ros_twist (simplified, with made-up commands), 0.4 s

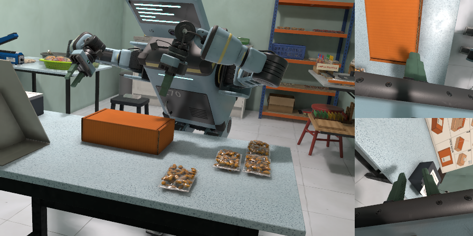R 527 -300 136, 77 9 -63, 63 -11 77, 34. L 556 135 161, 20 -20 -96, -98 -4 -20, 0. Base. Camera 1556 682 382, -87 -42 -26, -46 89 8

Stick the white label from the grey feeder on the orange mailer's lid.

right_twist: {linear: {x: -0.029, y: -0.236, z: -0.044}, angular: {x: -0.10, y: -0.83, z: 0.37}}
right_gripper: {position: 0.030}
left_twist: {linear: {x: 0.000, y: 0.000, z: 0.000}, angular: {x: 0.00, y: 0.00, z: 0.00}}
left_gripper: {position: 0.000}
cmd_vel: {linear: {x: 0.000, y: 0.000}, angular: {z: 0.000}}
